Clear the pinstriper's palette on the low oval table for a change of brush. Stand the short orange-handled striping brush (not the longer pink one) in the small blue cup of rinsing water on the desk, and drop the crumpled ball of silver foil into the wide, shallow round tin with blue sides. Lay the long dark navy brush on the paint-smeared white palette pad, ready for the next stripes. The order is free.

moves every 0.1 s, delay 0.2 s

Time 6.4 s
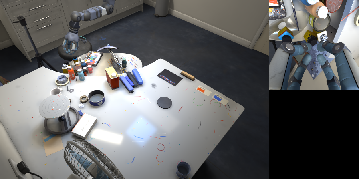C547 R385703528470590470423458452023t500480647i519500646m500519646r480500646e451652595

R503522500512486494500
R500517500510494493500
R500511499507498495500
R500506500503500497500
hold
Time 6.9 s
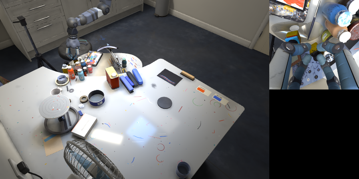C547 R387714528484597484440477423023t500480647i519500646m500519646r480500646e444650588

hold
hold
R500504500504500497500
R499510499508500493500
R498515497509499491500
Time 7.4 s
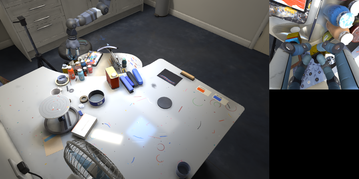C547 R388715529487598486439481423023t500480647i519500646m500519646r480500646e443649586

R498519499509499491500
R500521500506500494500
R500522500
R501522502
R500518500500500500500
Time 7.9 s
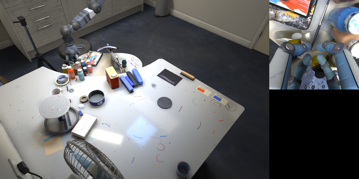C547 R388727529500600500439500421023t500480647i519500646m500519646r480500646e431641574

R500513500
R500509500
hold
hold
hold
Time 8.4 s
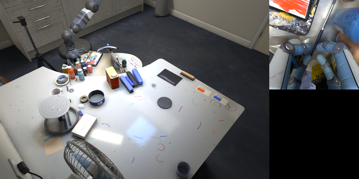C547 R388733529500600500439500421023t500480646i519500646m500519646r480500646e428638571

R500501500t500501500i499500500m500499500r501500500
Rt500505500i496500500m500496500r504500500
hold
Rt500505500i496500500m500496500r504500500
Rt500504500i496500500m500496500r504500500
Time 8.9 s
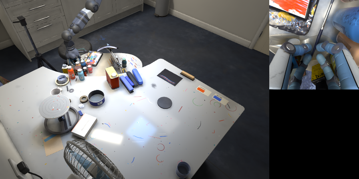C547 R387733529500600500439500421019t500483646i517500646m500517646r482500646e428638571

Rt500504500i496500500m500496500r504500500
Rt500504500i496500500m500496500r504500500
Rt500504500i496500500m500496500r505500500
Rt500504500i495500500m500496500
Rt500505500i495500500m500495500r505500500
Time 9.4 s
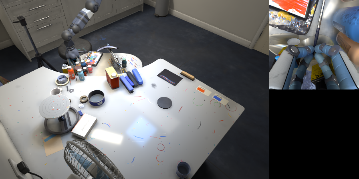C547 R387733528500600500439500421006t500490647i512500647m500511646r488500647e428638571

Rt500499500i494500500m500495500r505500500
Ri494500499m500494499r506500499
Rt500504498i496500498m500496498r504501498
Rt500509497i492501495m500492495r509501495
Rt500509496i490501494m500491494r510501494
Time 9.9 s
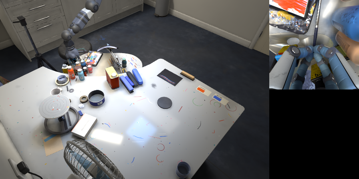C547 R387732528500600500439500421003t500490647i509499648m500508648r490499648e428638571

Ri491500495m501492495
Rt500507496i490500494m501491494r511500494
Rt500508496i488500493m501489494r512500493
Ri487500493m501488494r513500493
R501500501t500509495i486500492m501487492r514500492
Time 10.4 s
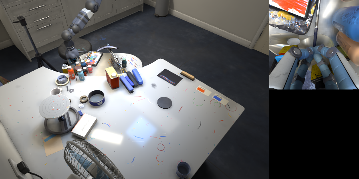C547 R387732528500600500439500421000t500493646i508500647m499508646r490500647e428638571

R501493501
R501484500499499501500
R500477500
R501474500498499502500
R503474500494495506500
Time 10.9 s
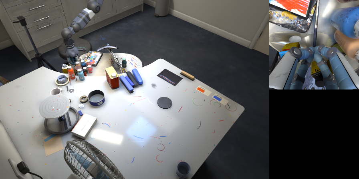C547 R388728528499600499439499421000t500493646i508501647m499508646r491500647e431640574

R510477504490490511500
R517481507490484513500
R522484507491479513500
R525487507494475512500
R528491509498472511500
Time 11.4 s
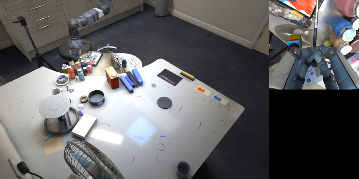C547 R392715530485597484457478412000t500493646i508501647m499508646r491500647e445650588

R529498508502470509500
R528505508506469506500
R527511507509469504500
R525515506510470502500
R523517506510474500500
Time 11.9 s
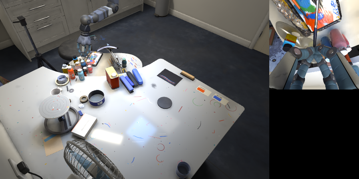C547 R407713534481595476513478403000t500493646i508501647m499508646r491500647e459654602

R519515505509478499500
R514511503506484499500
R508507502504489499500
R504504501
hold
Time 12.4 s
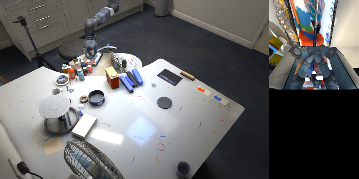C547 R418721537490598484552492415000t500493646i508501647m499508646r491500647e460654603

hold
R500506500503500498500
R500512500507500496500
R499513499508500495500m501487493
R500512499508500495500
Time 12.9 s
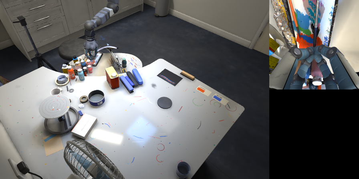C547 R418723538493599489554494416000t500493646i508501647m499508646r491500647e459654602

R500510500506500496500
R500507499504500497500
R499504501
R500501500501500499500
hold
